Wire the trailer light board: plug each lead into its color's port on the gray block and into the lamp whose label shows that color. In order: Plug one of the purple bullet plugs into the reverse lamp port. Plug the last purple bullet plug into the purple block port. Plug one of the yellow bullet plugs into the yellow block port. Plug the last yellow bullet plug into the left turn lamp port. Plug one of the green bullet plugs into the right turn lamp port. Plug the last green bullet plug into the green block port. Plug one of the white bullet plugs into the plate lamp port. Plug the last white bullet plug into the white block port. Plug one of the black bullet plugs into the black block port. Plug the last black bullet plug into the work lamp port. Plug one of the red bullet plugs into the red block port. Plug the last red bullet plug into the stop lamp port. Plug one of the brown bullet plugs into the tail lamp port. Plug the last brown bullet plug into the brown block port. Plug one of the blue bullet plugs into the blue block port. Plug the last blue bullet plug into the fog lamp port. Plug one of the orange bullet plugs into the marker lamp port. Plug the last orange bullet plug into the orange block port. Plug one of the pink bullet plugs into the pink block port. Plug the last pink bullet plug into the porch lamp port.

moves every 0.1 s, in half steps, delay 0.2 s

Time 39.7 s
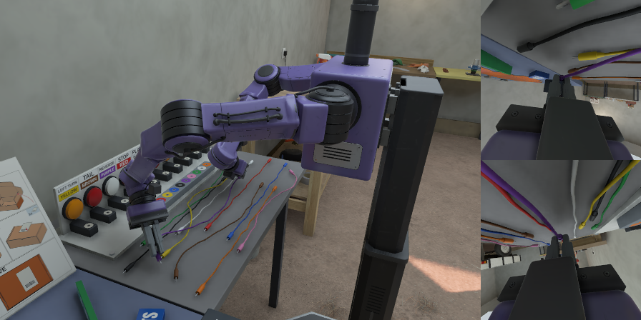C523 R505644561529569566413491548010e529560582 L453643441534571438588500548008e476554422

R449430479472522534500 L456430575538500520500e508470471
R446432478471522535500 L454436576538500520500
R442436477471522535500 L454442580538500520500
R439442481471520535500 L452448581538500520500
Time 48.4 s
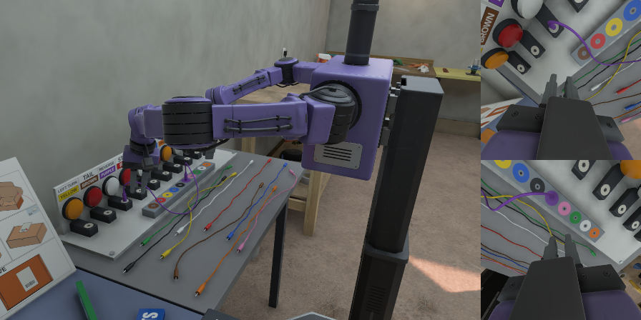C523 R478627556488599509456487589018e546556605 L433627484482598500597518517018e479548411

R549512539523482465500e484486487 L561506447454518498500
R544522537523484465500e480496482 L562514448454518496500
R542532535523484465500e476506477 L560522449454518496500
R536538531523484465500 L557530452454520498500e490498534
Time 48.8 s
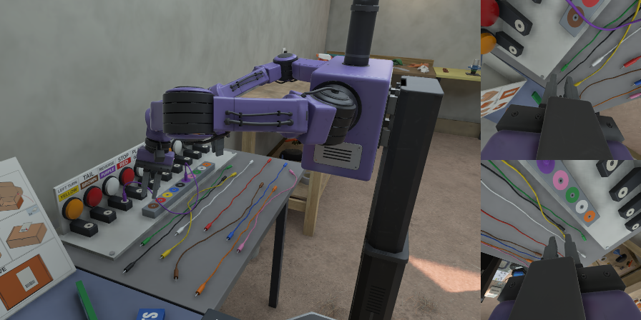C523 R486627563506597522444485582018e544554604 L444627474481596477598519501018e479545413

R530546527523484465500 L554538456454520498500e487508544
R524552523523484465500 L551546461454520498500
R517554517523482465500 L545552468454518498500
R514556514523482465500 L539558472454518498500
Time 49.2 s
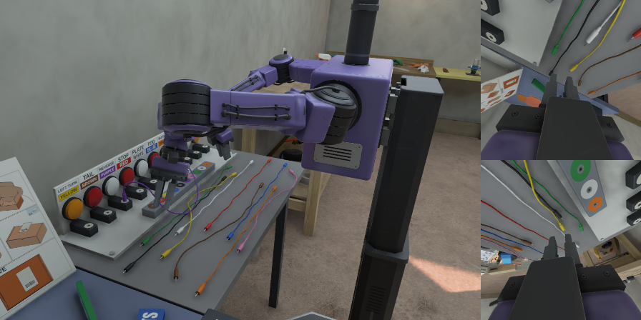C523 R492634568523590536434487574018e539557598 L453632467479587455598516485018e477546419

R508552510523482465500 L529558480457518499500
R505546507522484468500 L520556486457518499500e491542587
R503540503522484468500 L512548493459518499500
R501532502521484471500 L506540498461518498500
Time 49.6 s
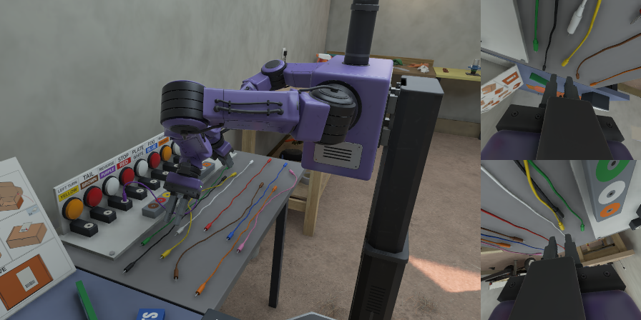C523 R494643571536578551425493565018e532562588 L459641462473573437595510471018e474550433

R498522501517486476500 L503530501468514500500
R497516499511490483500 L501520502478510500500
L503512501487506501500
R502504499503498497500 L500506500
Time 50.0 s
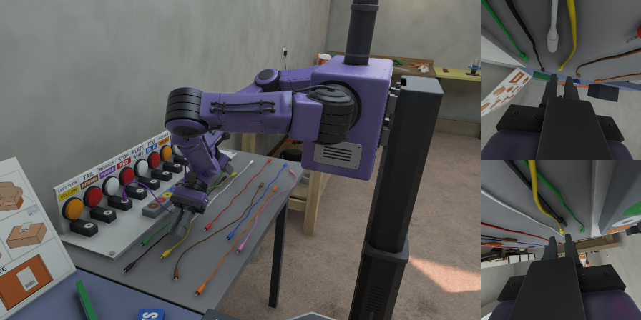C523 R494649571543565562419499558018e528567577 L460648461467557425592502461018e475557446

hold
hold
hold
R510502515e507504519 L493502481500504500500
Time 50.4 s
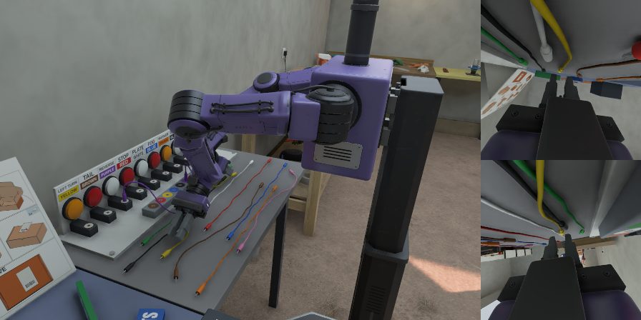C523 R494649571544563564418500557018e527568576 L460649462466554423591500459018e475557447

R520506531500502500500e515504533 L484504465500506500500
R527516543 L478514453500510500500
R527524541 L478524453500510500500e498516456
R520528531 L482528464e500522466
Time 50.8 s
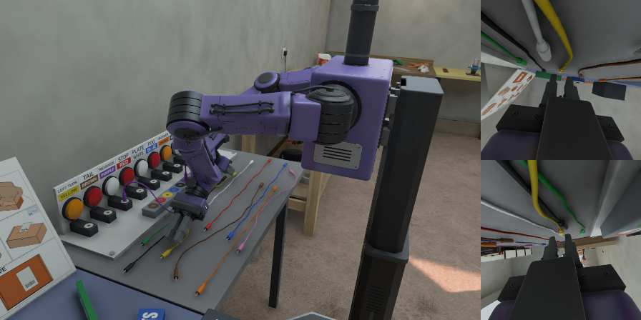C523 R497650575544563564418500557018e529569580 L458650457464554424590500457018e475557443

R512524519 L489526478
R505516509 L495516491
hold
hold
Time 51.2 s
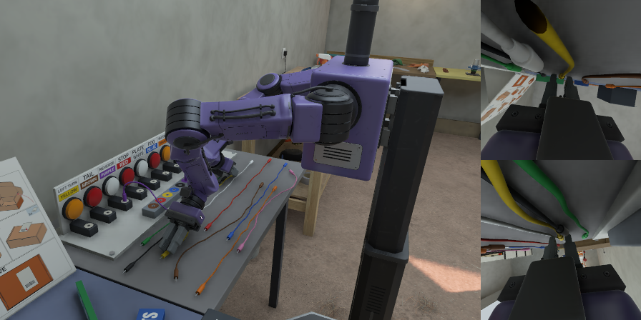C523 R499654579545563564418500557018e531571583 L456654452461554426589500454018e475561439

R501506504500500500482 L498500501500500500482
hold
R501504504
hold
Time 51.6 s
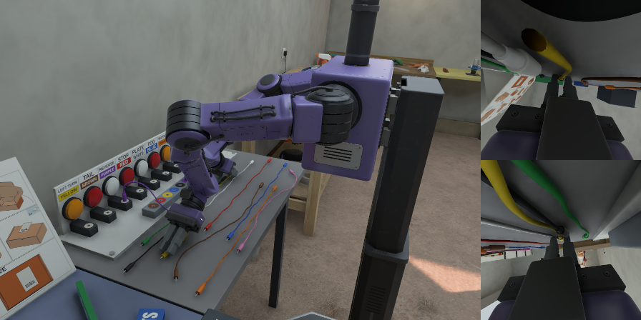C523 R500654578545563563418500557010e531571582 L456655452461554426589500454010e475561439

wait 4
L499500503
hold
hold
R497496503499502503500 L500494504502500499500
R496486500497504508500 L500484506508498499500
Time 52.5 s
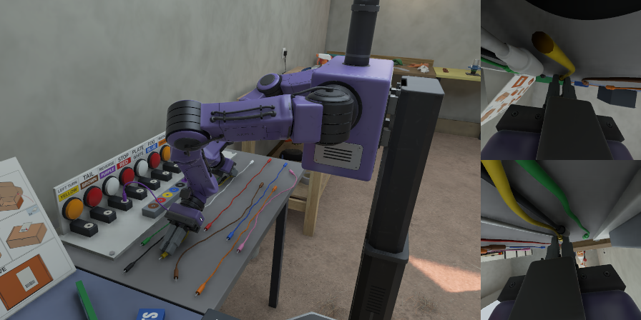C523 R500654578545563563418500558009e531571583 L456655452461554426589500454010e475561439

R489466494491508516500 L497466510519492499500
R483446483484510525500 L495450515530486499500
R473426468480514531500e518442547 L488432518539482500500e506444427
R464418456477516535500e518444542 L481422522543480501500e509446417
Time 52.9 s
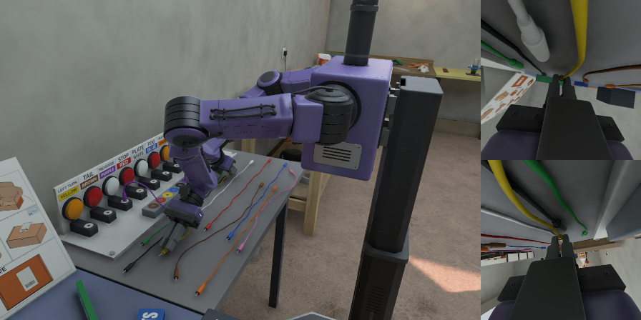C523 R498650578542569559420497560009e532566587 L455650454464561430590504457010e474556434

R454418447475516535500e514450531 L467418526543478501500e513452418
R447422441476516537500e511456522 L457420527545478500500e518460420
R444430438476516537500e508462514 L445426525545480500500
R441436435476518537500e506470510 L439432526545480500500
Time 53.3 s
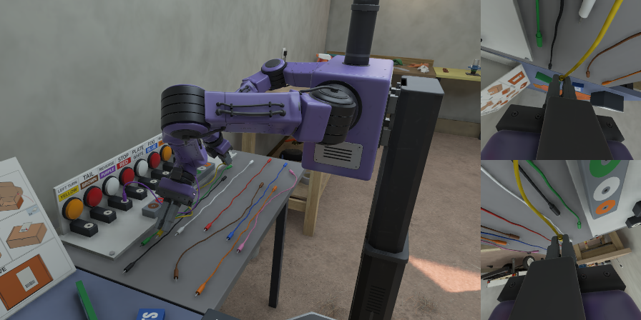C523 R491636569530584545428490568009e535557593 L451637458472577443595513471010e476547420

R440442433476516537500e502478506 L432438524545480500500
R438446429476516537500e501486502 L430444523545480500500
R437450430476516537500e500490500 L423446523545480500500
R436456428474516538500e497496497 L422454521545480500500
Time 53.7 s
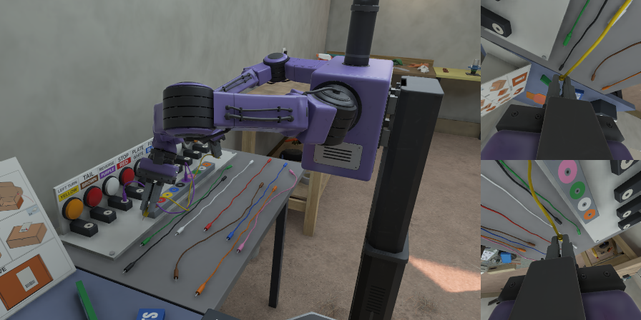C523 R481626558514594530437485577009e535552594 L440626462478590463597519487010e480544410

R436462428474516538500e496500495 L420460520545480500500
R433466427476516537500e492504490 L418464521545480500500
R433470427476516537500e491506488 L415472520545480500500
R433476425476516537500e491512487 L414476520546478502500e499508498
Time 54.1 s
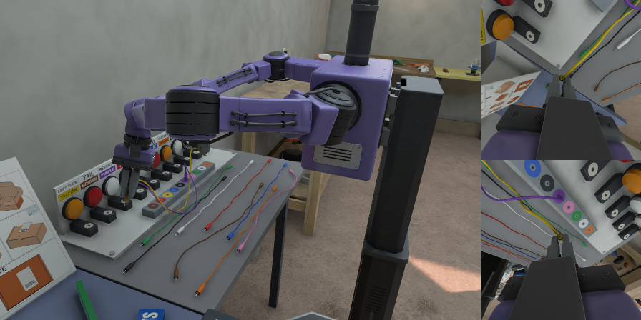C523 R470619546496599516449484584009e534552593 L427619466482597485598519504010e481545406

R433482425474516538500e490516485 L413488519546478502500e495520504
R434490425474516538500e488522481 L415498518546478502500
R434504425474516538500e488528479 L418518516546480502500e498524505
R435520426476516539500e489538476 L426538514546480502500e496538512
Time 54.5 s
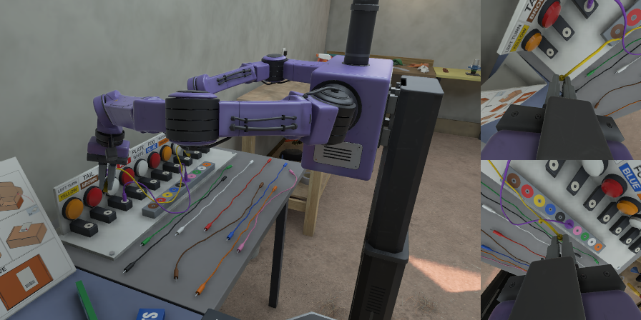C523 R459615533476597503460487591009e532554590 L412616469482598508596516521010e481548406

R443544436476516539500e491528482 L442558510546480502500e499546503
R456570448476516539500e503560490 L460576502545480500500e502558493
R473584468476516537500e515572505 L478582498543480501500e511558483
R488590481477514535500e524582512 L490578495540480499500
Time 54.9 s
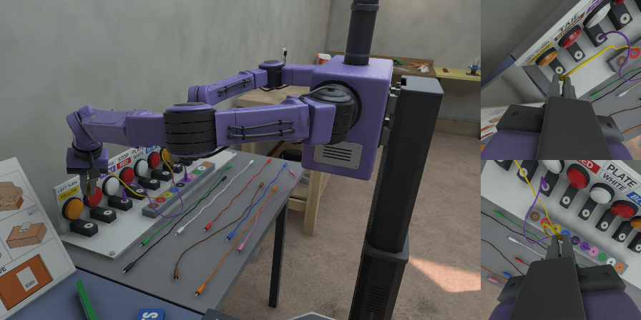C523 R448621522455589493472493596009e531560586 L401624471479593532593509535010e480555407

R500582494483510528500e524566512 L497570497530484501500
R504570499488506520500e520552507 L502556499520490501500
R504550500e511534502 L502542499511496500500
R503534501497502503500 L502528499
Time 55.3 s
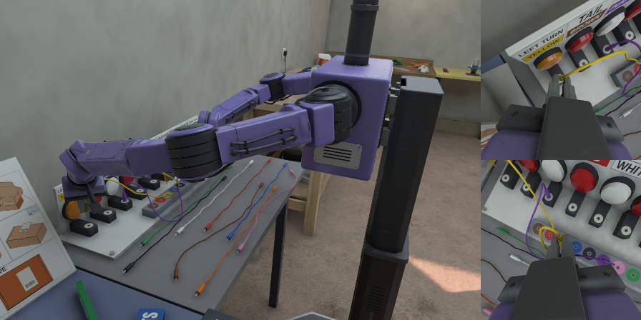C523 R447634519440579488479499598009e534572588 L399636470475585547589501545010e482563405

R501518502
hold
hold
hold
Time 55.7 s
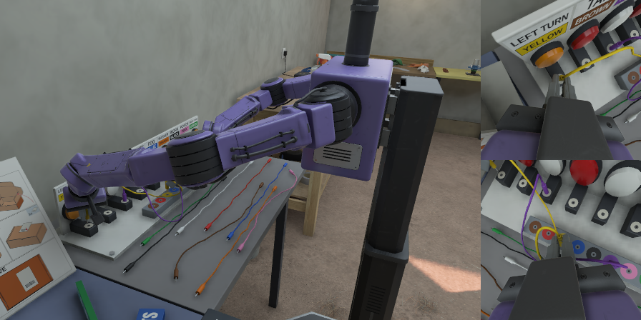C523 R447639519438578487480500598009e535574587 L399639470475584549589500546010e482565405

hold
hold
hold
L502500499
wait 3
R500506500 L502506499
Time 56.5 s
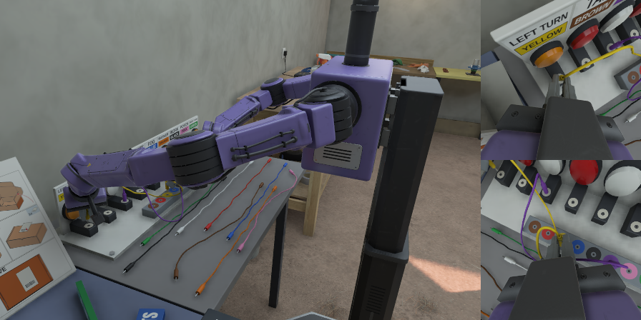C523 R447639519438578487480500598009e535574587 L400639470475584549589500546010e483565405

R503512501 L502512499
R503516501 L502516499
R503514501 L500516500
R500514500 L500516500
R500514500 L500514500
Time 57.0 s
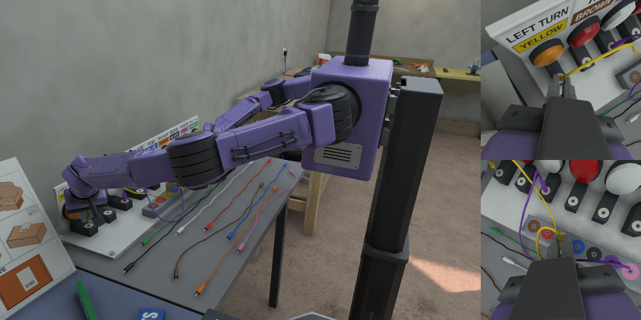C523 R447641520438578487480500598009e535575587 L400641470475584549589500545010e482566406

R500514500 L500512500
hold
hold
hold
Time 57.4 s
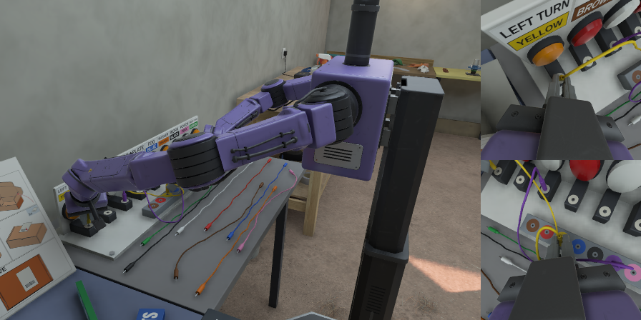C523 R447642520438577487480500598009e535576587 L400642470475583549589500546010e482567406

R500524500502500495500 L500524500495500498500
R498540501502500493500 L498540501
R498550501501500491500 L498550501492500497500
R498550501501500491500 L500552500
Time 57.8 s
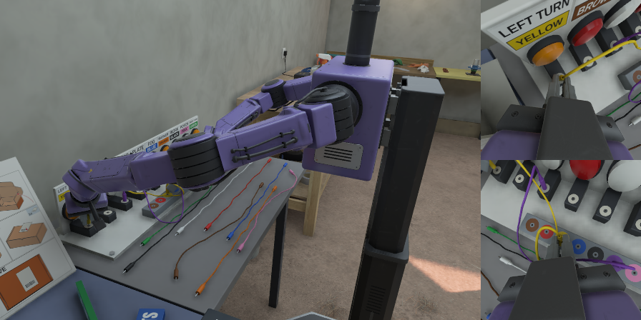C523 R447643519438577487480500598009e535576586 L400644470475584548589500546010e482567407

R498550501502500489500 L498554501491500493500
R498546501503500486500 L498548501490502491500
R497548499504500481500 L498548501487502490500
R497548499503500480500 L498548501487502490500
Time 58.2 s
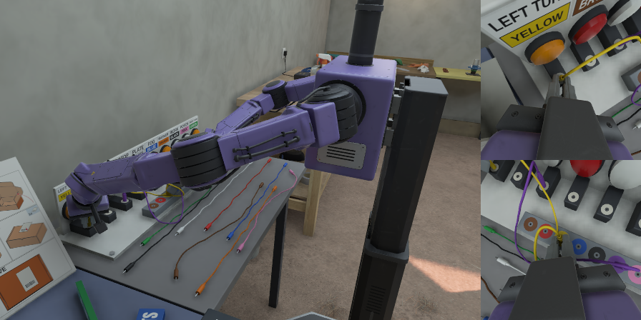C523 R447645519437577487480500598010e534577585 L400645470474584548589501547010e481568409

R497548499502500482500
R498544501501500487500e503518490 L498544501493502492500
R500522500500500496500e508510505 L500522500499502496500
R501498502498500501500e510502515 L499498498504502499500
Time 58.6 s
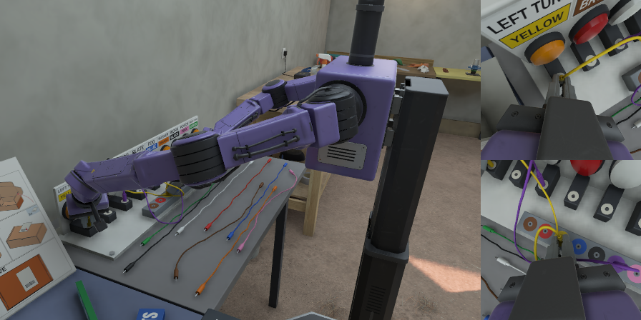C523 R447645519439578488480500598010e534576584 L400645470474585546588501547010e481568410

R501494502498500501500 L499494498504502499500
R500492500 L500492500
hold
R503492501501500502500
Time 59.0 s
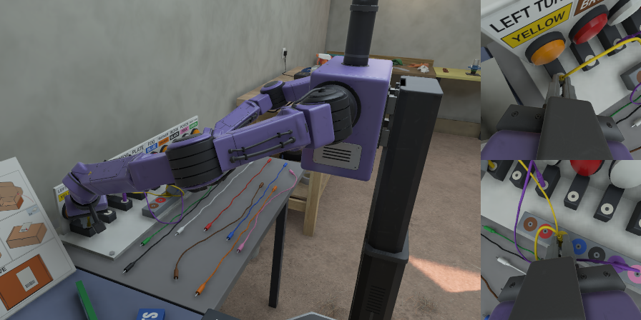C523 R447645520439578487480501598010e535577586 L400645470476584548589499546010e482567407

hold
L502492499
hold
hold
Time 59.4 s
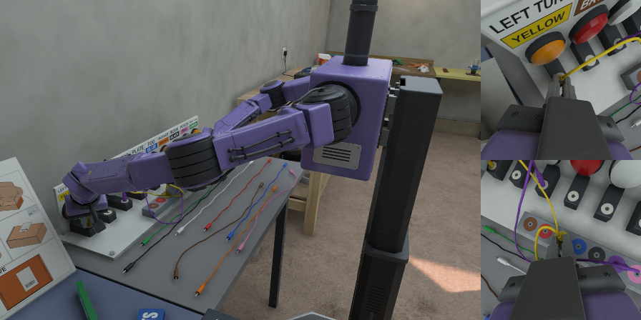C523 R447645520439578487480500598010e535577586 L400645470476584548589500546010e482567407

R502492499501500502510 L502492499501500502510
R502492499501500502508 L502492499501500502508
hold
hold
R503502503 L501502497
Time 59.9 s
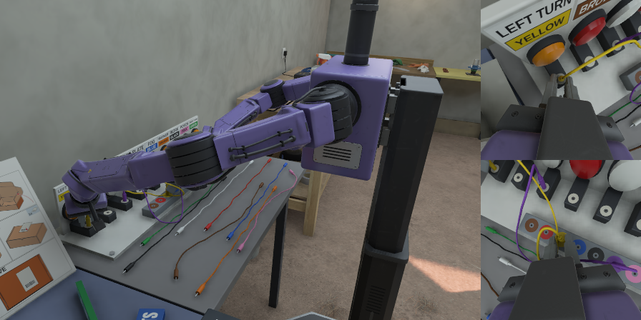C523 R447643519439578487480500598018e535576586 L400643470475584548589500546018e482566407

R506496504 L500498496
R518482508503498497500 L507484491496502500500
R534466515506496489500 L513470484487506501500
R547454527512492480500 L523458481478512500500
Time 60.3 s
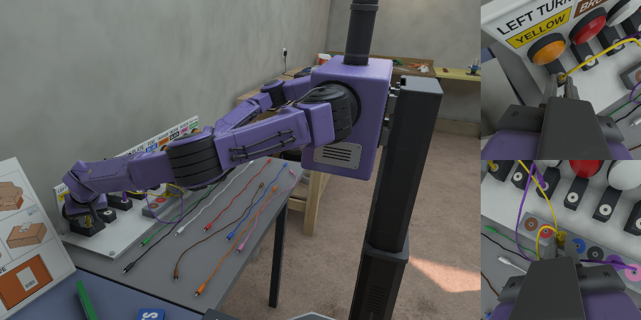C523 R448642520439578488480500598018e535575587 L400643469475584548589500546018e482566406

R556448545519488471500e507444536 L529448476468516500500e504460481
R561450558522484464500e510438537 L539446479461518498500
R563454570525482460500e510440532 L546446480456520498500
R564460576525482458500e511446528 L555454487454520498500
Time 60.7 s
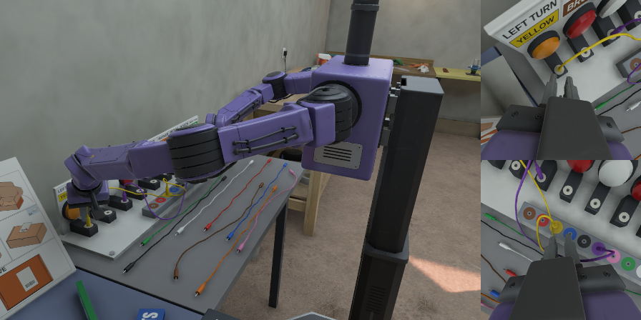C523 R457634526451587492474494596018e536567593 L404635465479591536592507538018e483559402

R561468581525484458500e515454527 L562460493454522498500
R559476587525484458500e512460521 L566470500454520498500
R556482590525484458500e511462517 L569478508456520498500
R553488593527482458500e509466513 L572488513456520498500
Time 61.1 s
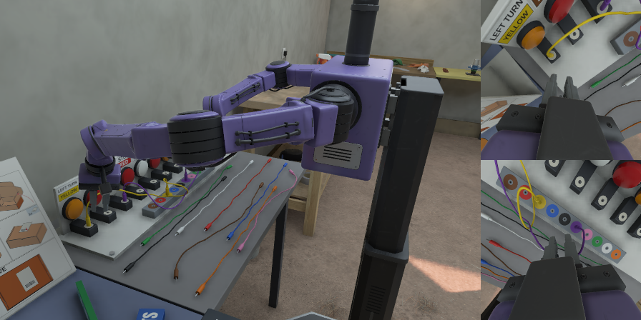C523 R467628539472596501462488592018e539559598 L414628464482597513596514524018e483553401

R550494592527482458500e508476510 L571498518456522498500
R549500595527484458500 L569506518454522498500
R547506593525484460500 L568514521454522498500
R546512596525484460500e498488501 L564522522454520498500
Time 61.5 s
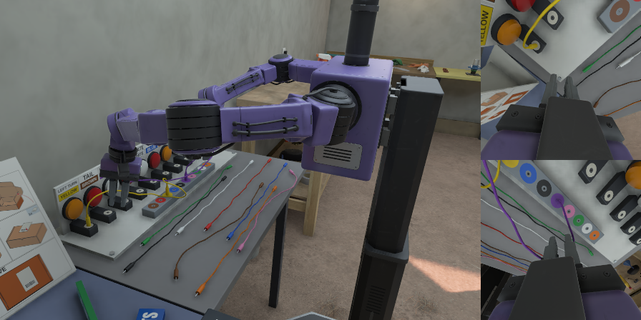C523 R475627555495599514450485585018e541554600 L426627466483598490598517508018e481549406

R548516602527484459500e494496496 L563528525454520498500
R557520613531486458500e493502494 L563532529454520498500
R562526622534488459500e493508492 L562536534454522498500
R566540633537490458500 L557540536455522500500
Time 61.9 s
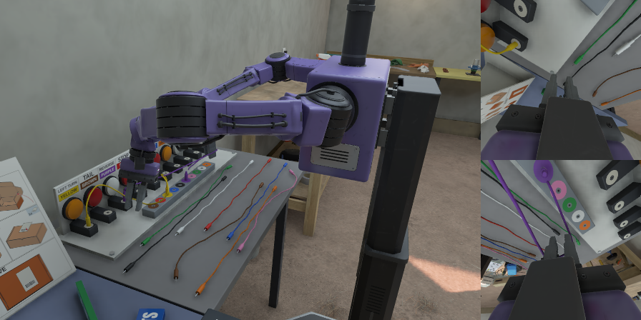C523 R478630564513596525436489576016e539554599 L434633468483593468598515492018e477547417

R514494509495504508500e503498503 L504472509512494504500 B500500500
R515486499
R524482508 L495442519
R534502538499510503500 L519474538
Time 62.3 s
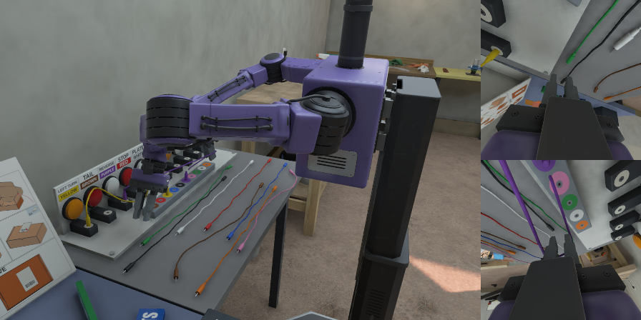C523 R476630562514595527431490572017e541555601 L434635464483592465598515490018e476547421

R519508544
R511506534 L500500511
R515496518
L507494480
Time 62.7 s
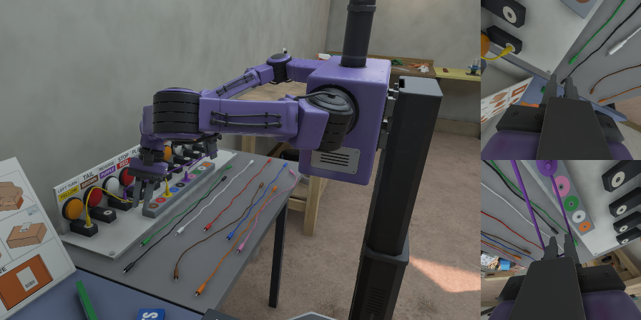C523 R478632565512597521432492573016e540555601 L436632472482592466598516491018e477547420

R519490510
R514496518
R513502527
R512504525
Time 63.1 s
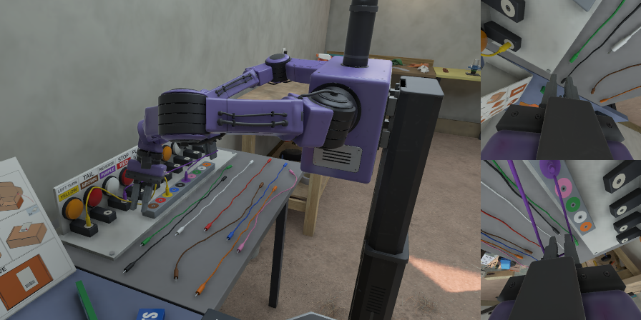C523 R478631562512596524433491573017e538555599 L436632467482593467598516492018e477547417

R512500521
R512498515 L508492499
R513498516507506497497 L508494499
R512498519 L508494503498500501500
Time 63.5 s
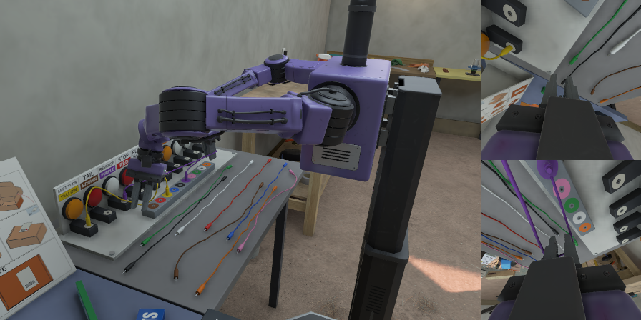C523 R478631563513596524433491574017e537555597 L436632469482593467598516491018e477547417

R511500522506504498503
hold
hold
hold
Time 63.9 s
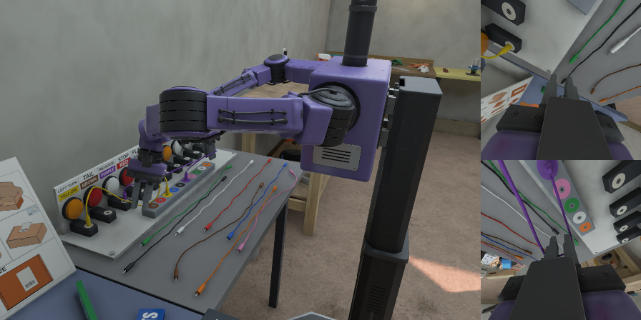C523 R478632563513596524433491574015e537555597 L436632469482592466598516491018e477547417

R489472487506504500503
R467446459e460474447
R460414447e457458439
R467402448e467452448
